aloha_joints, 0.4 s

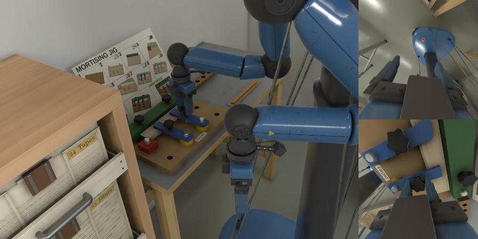R joints 1 -14 119 0 -105 -50, 344 -220 882, 0 0 -100, 75 -66 0, 36. L joints 0 -51 145 0 -94 0, 139 216 925, 0 0 -100, 0 -100 0, 94. Torso joints 756. Base. Camera 139 819 1596, 18 -79 -58, -98 -14 -11
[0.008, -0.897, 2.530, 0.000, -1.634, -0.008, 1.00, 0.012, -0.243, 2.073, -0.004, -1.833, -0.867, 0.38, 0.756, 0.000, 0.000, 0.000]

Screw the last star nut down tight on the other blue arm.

[0.012, -0.894, 2.530, 0.000, -1.636, -0.012, 1.00, 0.014, -0.237, 2.066, 0.004, -1.834, 0.101, 0.29, 0.756, 0.000, 0.000, 0.000]
